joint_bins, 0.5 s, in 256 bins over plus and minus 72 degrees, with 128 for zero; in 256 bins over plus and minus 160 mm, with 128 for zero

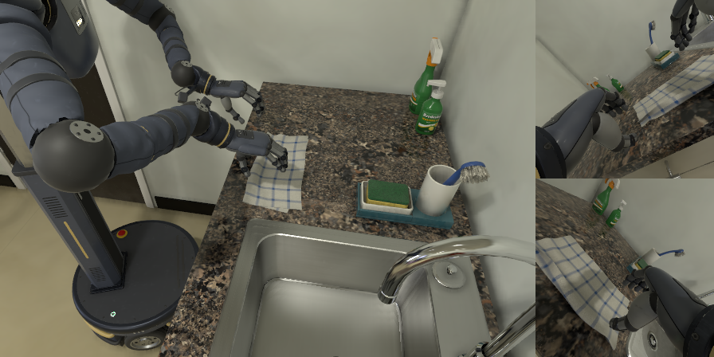R joints 59 65 -97 120 3 -59 90, 500 -275 993, 24 -7 -97, 97 -3 24, 70, tips 15 4 125, 21 89 125, 4 89 125, -12 90 121, -28 91 109. L joints 42 26 -88 106 -26 -60 84, 504 -33 981, 49 -19 -85, -79 32 -53, 48, tips 15 -15 124, 21 -78 125, 4 -79 125, -13 -79 122, -28 -81 109. Torso joints 865. Base. Camera 381 -913 1589, 14 70 -70, 98 -20 0

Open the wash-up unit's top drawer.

148 119 119 111 169 155 79 187 128 128 128 128 128 128 128 128 128 128 128 128 128 128 128 104 142 119 122 58 118 173 130 128 128 128 128 128 128 128 128 128 128 128 128 128 128 128 128 128 128 128
